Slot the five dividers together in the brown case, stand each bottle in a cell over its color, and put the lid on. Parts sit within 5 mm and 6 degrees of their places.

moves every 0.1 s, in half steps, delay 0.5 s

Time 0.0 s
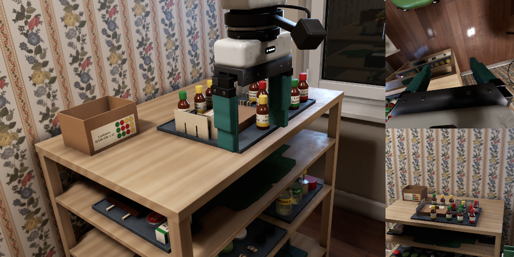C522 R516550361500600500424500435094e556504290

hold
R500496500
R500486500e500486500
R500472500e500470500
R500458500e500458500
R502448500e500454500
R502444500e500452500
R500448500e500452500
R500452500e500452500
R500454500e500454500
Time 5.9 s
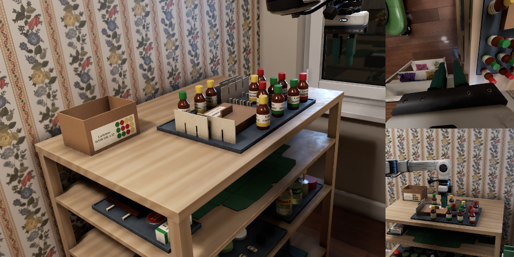C522 R597559486500600499422500562020e543504420

Re500498500
hold
hold
hold
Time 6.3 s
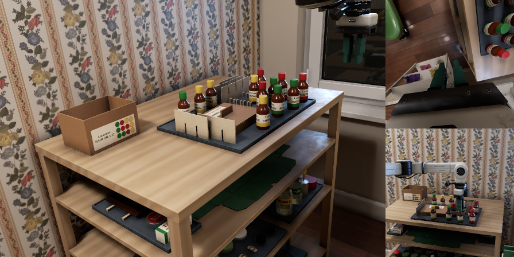C522 R610563503500600499435500576020e560504436

hold
R498498500
hold
hold
hold
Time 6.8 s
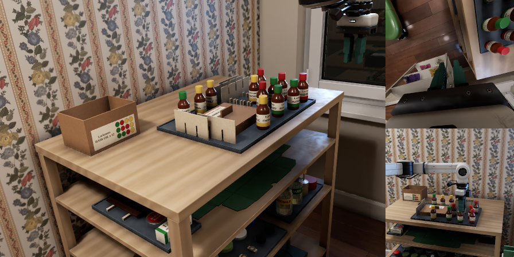C522 R610563504500600500435500576020e562504437

hold
B503500501
B506499501
B510499502
B514499503
B518499504
B521498505
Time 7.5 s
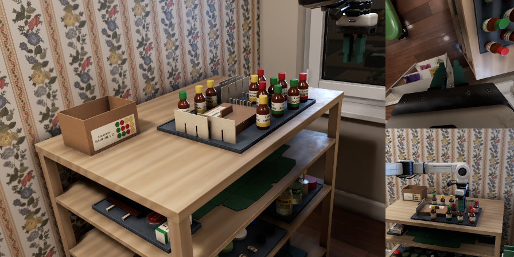C522 R610563504500600500435500576020e562504437

B524498506
B528498506
B531497506
B533497507
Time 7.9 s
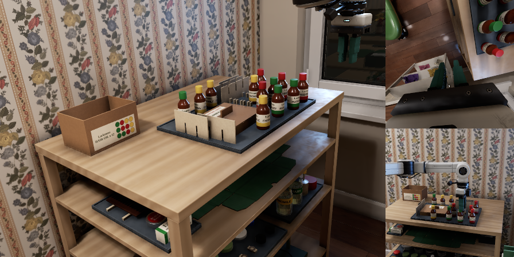C522 R606563507500600500434500576020e559504440

B534497508
B536497508
B537497509
B538497509
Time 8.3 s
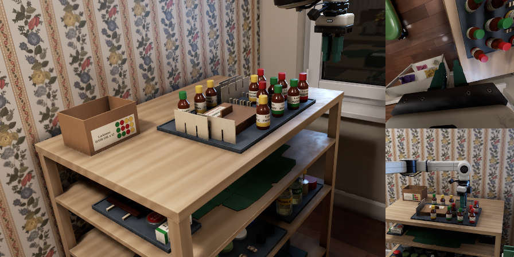C522 R597563514500600500433500574020e550504446

B539497509
B539497508
B538497508
B538497508
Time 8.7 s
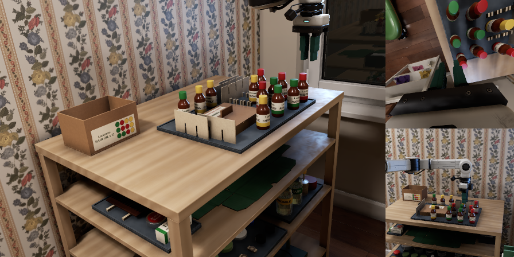C522 R583563525500600500432500573020e538504456

B537497509
B535497508
B532497507
B530497507
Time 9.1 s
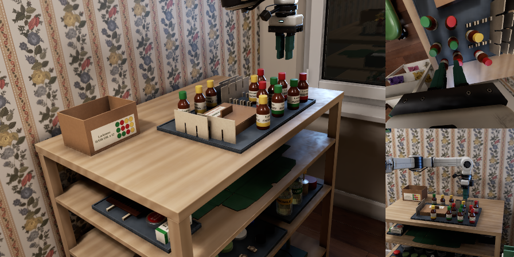C522 R567563536500600500430500571020e524504466

B528498507
B525498505
B522498504
B518498504
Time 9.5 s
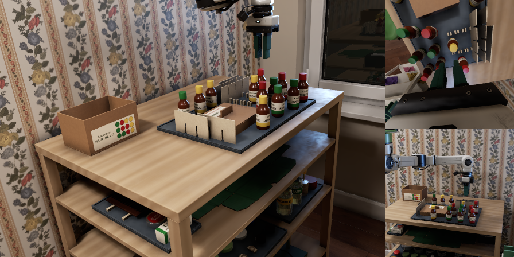C522 R551563547500600500428500569020e510504475

B514499504
B511499503
B507500501
hold
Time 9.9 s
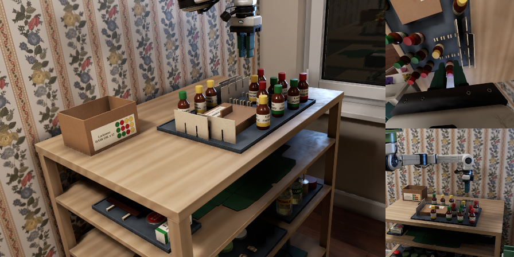C522 R539563554500600500427500568020e500504482

hold
hold
hold
hold
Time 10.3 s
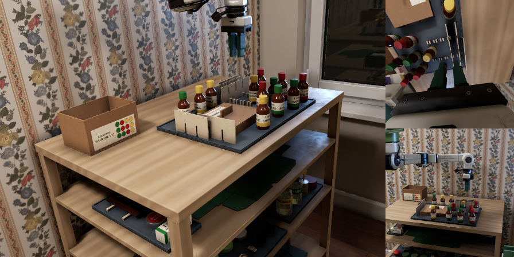C522 R533563558500600500426500567020e494504486

E501507
E502530
E505562
E507592
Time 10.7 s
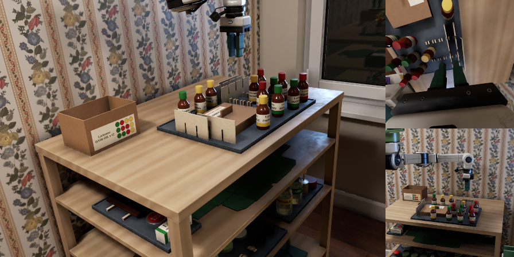C522 R532563559500600500426500567020e493504486

E508607
E508603
E506578
hold
hold
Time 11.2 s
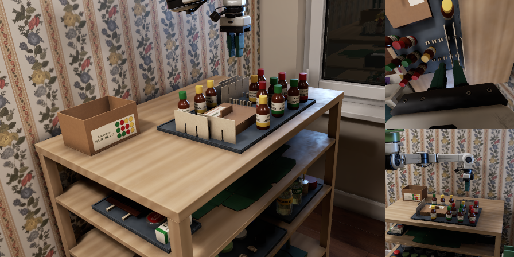C522 R532563559500600500426500567020e493504486

hold
hold
hold
hold
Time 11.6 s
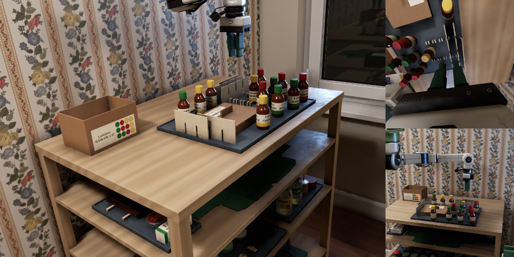C522 R532563559500600500426500567020e493504486

hold
R498520498
R498540498
R496556497500498500500
R496560497
R497564495
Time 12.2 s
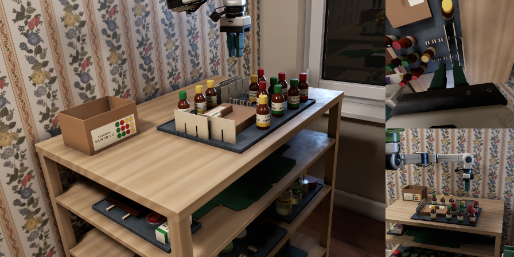C522 R532563559500600500426500567020e493504486

R496562497e503526495
R496554497500498500500
R498546498
R500540498
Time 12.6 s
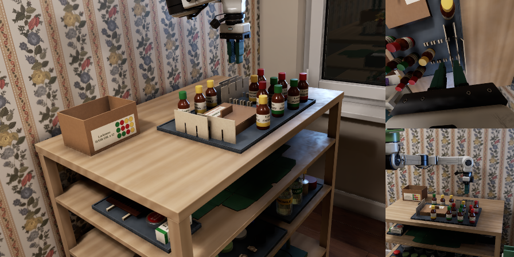C522 R532570558500600500426500567020e493508486

R500532500
R500518500
hold
R500500500
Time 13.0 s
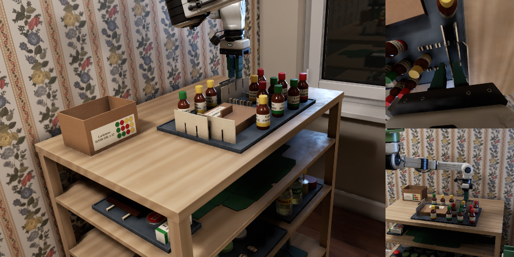C522 R531582558499600500425500566020e494514485

R500500500500500500479
hold
hold
hold
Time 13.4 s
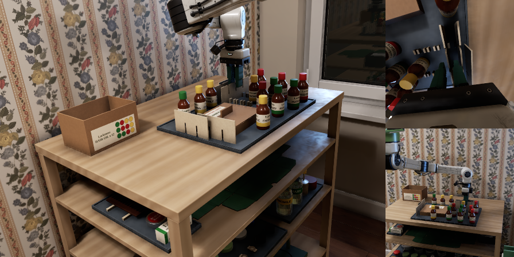C522 R531589558500600500425500566020e496518484

hold
hold
hold
hold
R500470500
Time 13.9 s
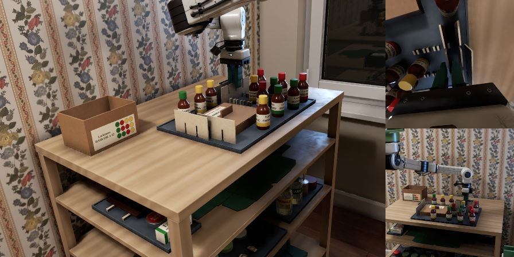C522 R531590558500600500425500566010e496518484

R500440500
R500410500e485452503
R500396500e484444501
R493388495e482442498
R480394486e476446489
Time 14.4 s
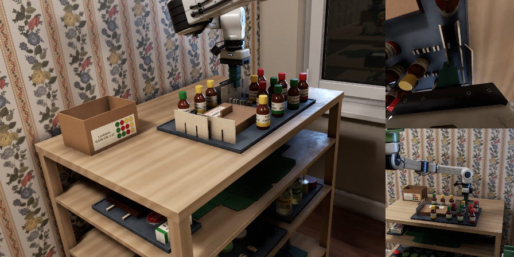C522 R531590558500600500425500566002e496518484

R453420468500502500500e458460467
R430448451500506500500e444476446
R412476442498506500500e438492431
R408492439498506500500e442498425
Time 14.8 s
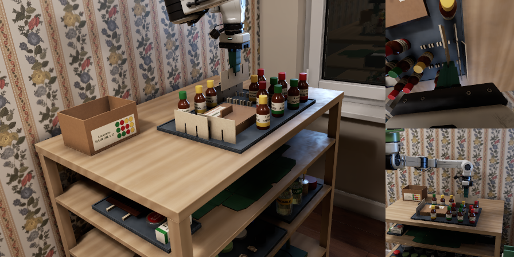C522 R531573558500600500425499566002e493510485

R407500436500506500500e443500417
R407500436500506500500e449500418
R407500436e455504418
R407500436498504500500e461502419
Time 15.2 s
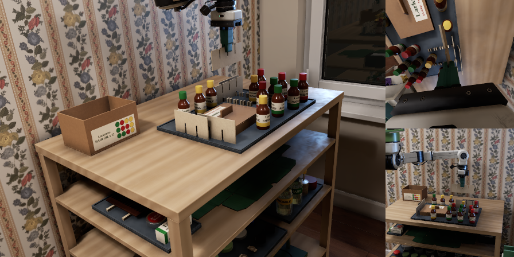C522 R522556552499600501426499567002e484501478

R407498436500506500500e467498422
R406500438500506500500e471498421
R406500438500506500500e476496426
R407500436
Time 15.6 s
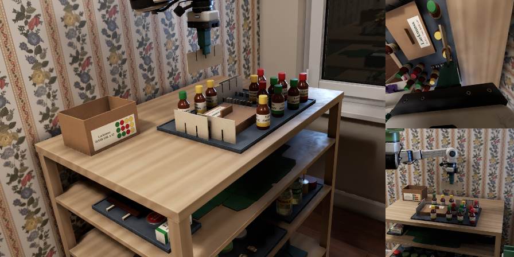C522 R503555539500600501429499570002e473501462

R407498436500504502500
R405498436500506502500
R406498438500506500500e491494441
R407500436500506500500e493492442
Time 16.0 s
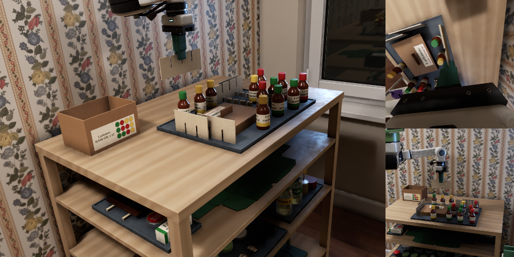C522 R483555525500600500432500573002e465501445

R407500436e494490446
R407500436500504502500
R410496439500506500500
R416498442500506500500
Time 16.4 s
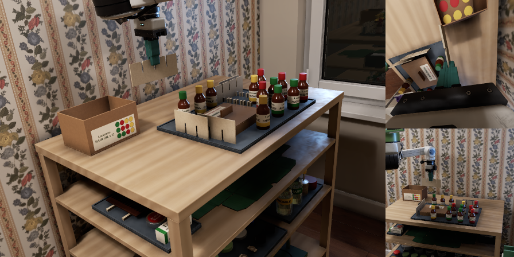C522 R463555512500600500434499575002e462501430

R435508456
R457516471500502502500
R476524485
R485528491e500504500
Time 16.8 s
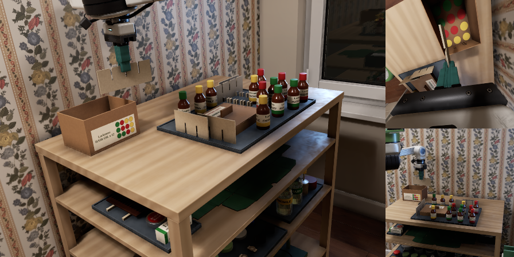C522 R444555499500600500437500578002e461500418

R495520497e500500502
R500506498500500500500
hold
R500498500
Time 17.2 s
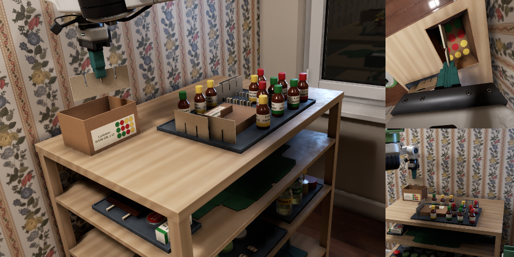C522 R430556490500600500440500580002e461501413

hold
hold
hold
hold
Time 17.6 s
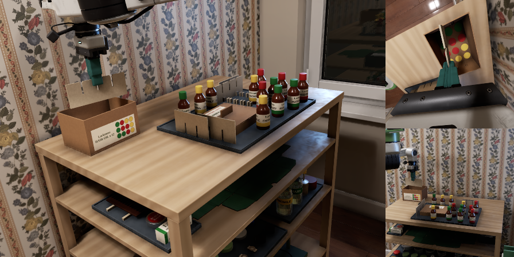C522 R428560488500600500440500580002e461501412

R502514500
R502530502
R502538502
R500534500500496500500
R500532498500488500500
R500532500500478500500
R500530500500474500500
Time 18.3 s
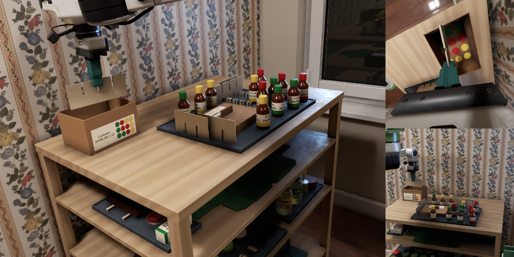C522 R428562488500600500440500580002e461502413

R500528500500474500500
R502528500500484500500
R502528500
R500528500
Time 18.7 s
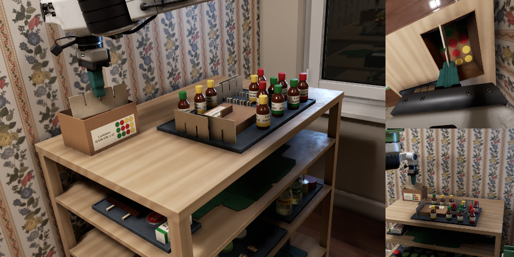C522 R428570488500600500435500576002e462506413

R500530500
R500536500
R500540500e503512505
R500538500e503512505
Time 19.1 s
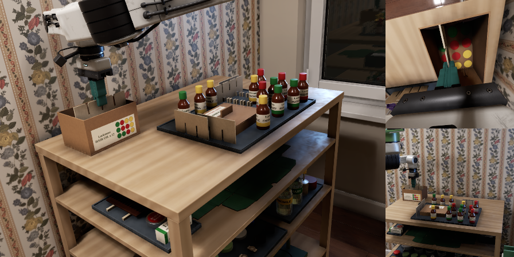C522 R428576489500600500425500566002e462510414

R500532500
R502528500
R502520500
R500510498
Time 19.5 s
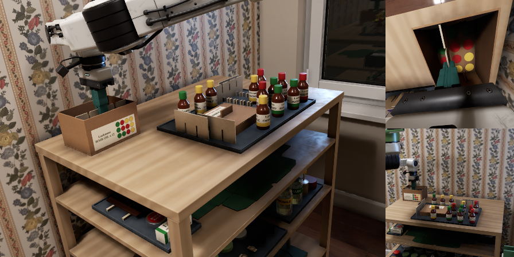C522 R428583489500600500425500566002e463514414

R500504498
hold
hold
R500500500500498500511
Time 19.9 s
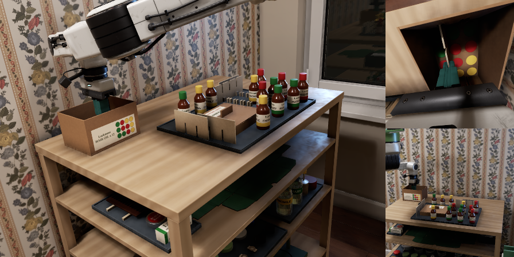C522 R428590489500600500425500566002e464517416

hold
hold
hold
hold
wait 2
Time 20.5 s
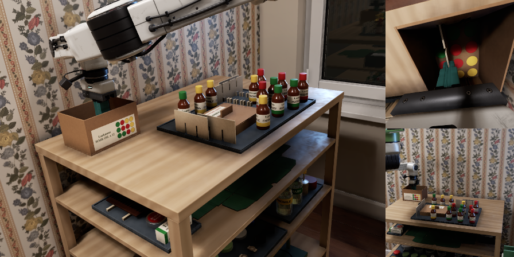C522 R428591489500600500425500566002e464518416

hold
R500470500
R500438500
R502402500
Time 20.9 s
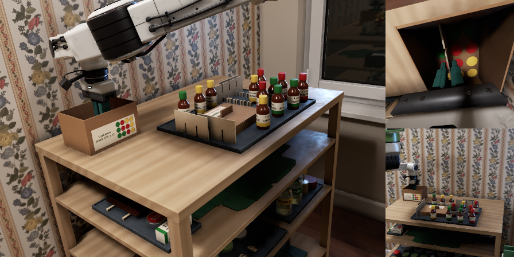C522 R428591489500600500424500565013e464518416

R511388508e487440493
R541404531e491450506
R575440554500502498517e495472525
R598474573e498488542
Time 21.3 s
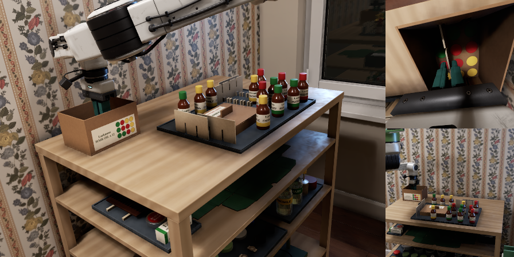C522 R428589489500600500424500565013e464517415

R603490578e501498555
R607500578
R607500578500500500500
R607500578
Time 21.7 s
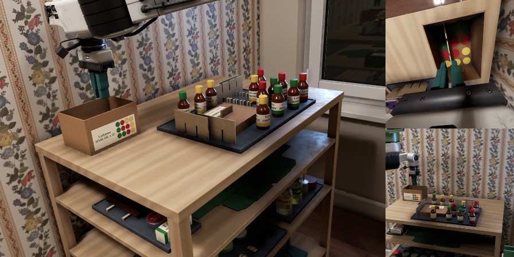C522 R431568491499600500424499565013e462507414

R607498578e515500580
R607500578e520498586
R605500578e526502587
R605500578e533502592
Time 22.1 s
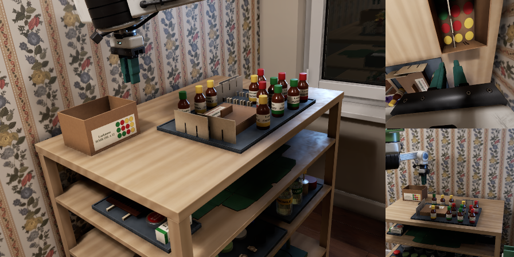C522 R452565507500600500425500566025e462506425

R605500578e538500593
R607500578e546500595
R607498578e553498594
R607498578e559498591
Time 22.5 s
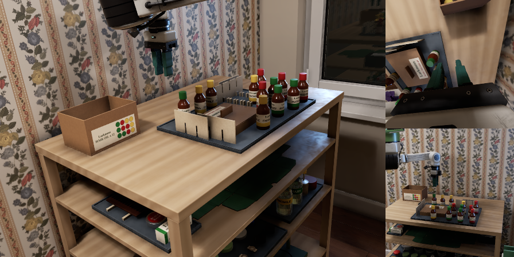C522 R474565523500600500425500566030e465507441

R601500575e564496588
R585502564
R566506548
R546514534
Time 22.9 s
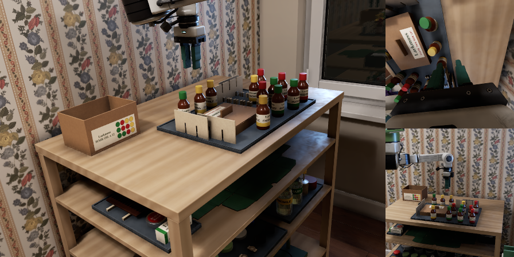C522 R496565540500600500425500566030e473507461

R530524522
R516530511
R509532506
R504522503
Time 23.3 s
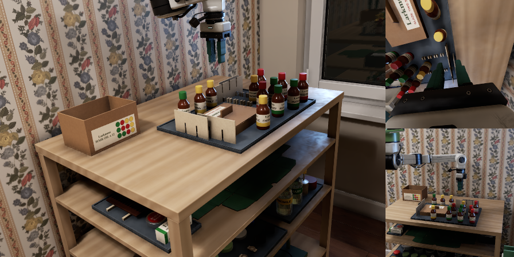C522 R517565555500600500425500566030e486506479

R500508500
hold
hold
hold
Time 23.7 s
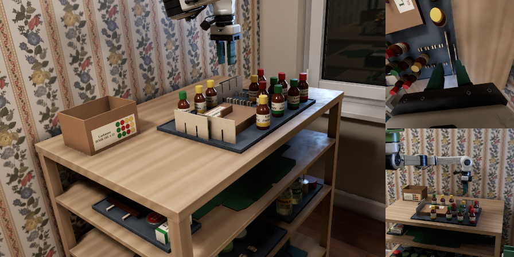C522 R524570560500600500425500566030e492509484

R490514488
R478528475
R470540467
R468542467e474516468
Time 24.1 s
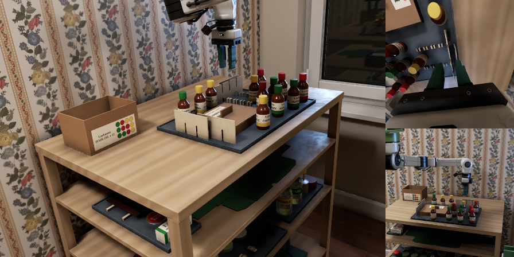C522 R525573561500600500425500566030e493510484

R473544470e481518474
R482540480
R492538488
R499532496
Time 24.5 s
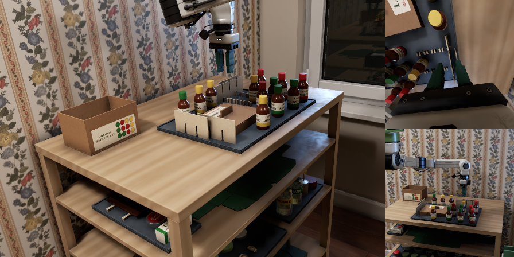C522 R522577557500600500425500566030e491512482

R500520500
hold
R500500500
R500500500500500500470
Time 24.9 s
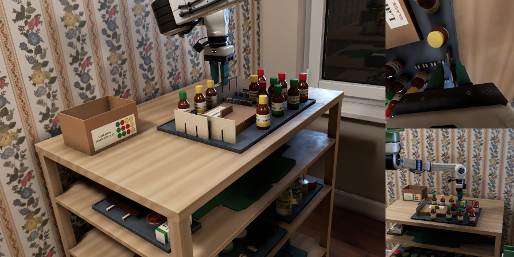C522 R517586552500600500425500566030e487517476

hold
hold
hold
hold
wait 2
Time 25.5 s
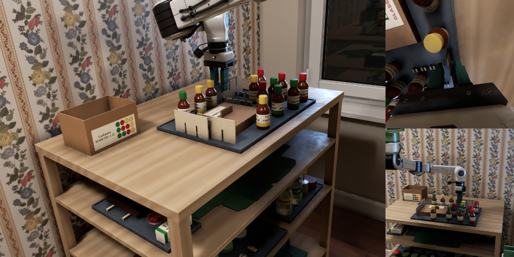C522 R517589552500600500425500566030e487519476

hold
hold
hold
R500472498
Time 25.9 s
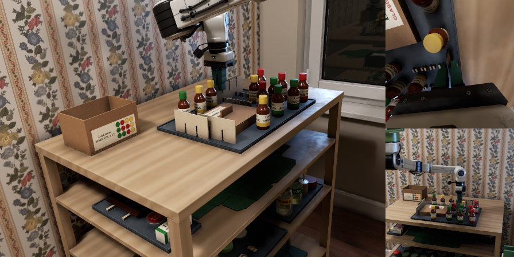C522 R517589552500600500425500566007e487519476

R500442498
R500414500
R500400500e487446505
R495390497e485436505
R484396491
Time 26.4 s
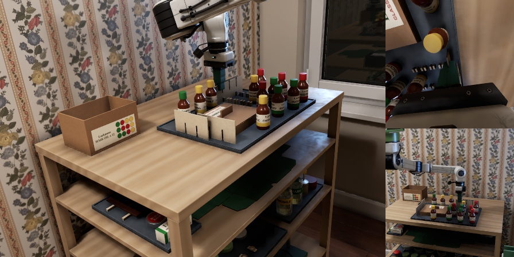C522 R517589552500600500425500566002e487519476

R460418476498502500500
R434442460498504500500
R414470448500506500500
R407490445500506500500e453494427
